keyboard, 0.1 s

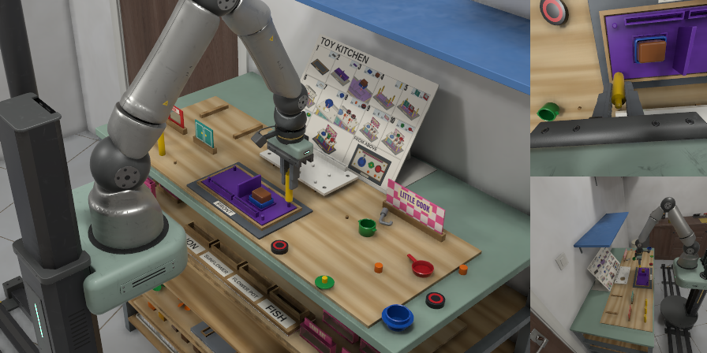R 55 995 1496, 1 100 0, -64 0 77, 17. Base. Camera 1094, 0 55 84, 100 0 0

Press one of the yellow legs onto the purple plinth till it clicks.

> f4 w1 x17
